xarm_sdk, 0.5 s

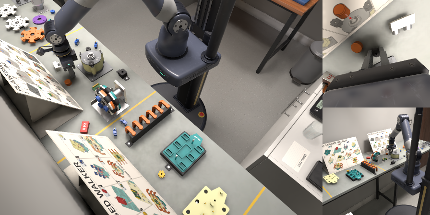R 533 -137 885, 0 0 -100, -15 -99 0, 22. Base. Camera 627 627 1669, -35 -41 -84, -81 58 6
arm.set_servo_cartesian([532.5, -137.5, 885.3, 179.9, -0.2, -8.6])
arm.set_gripper_position(167)
base.move(0.0, 0.0, 0.0)

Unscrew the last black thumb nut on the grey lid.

arm.set_servo_cartesian([532.0, -137.8, 888.2, 179.9, -0.1, -8.5])
arm.set_gripper_position(275)
